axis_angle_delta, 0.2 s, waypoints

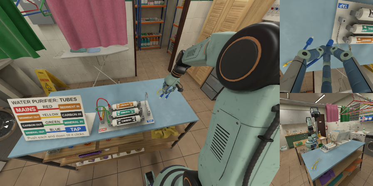R 468 -72 222, 7 21 -98, 41 88 22, 0, tips 0 -7 147, 3 3 147, -8 6 147. Base. Head -12 46. Camera 50 194 687, 68 -14 -72, -20 -98 0

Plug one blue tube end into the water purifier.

position: -2.1 1.6 -0.6; rotation: -0.73 -0.34 0.59 9.2; gripper: 1.2; thumb: 0.0 1.7 -1.0; index: -1.9 -1.3 -1.6; middle: 2.1 -1.3 -1.4
base: 0.0 0.0 0.0
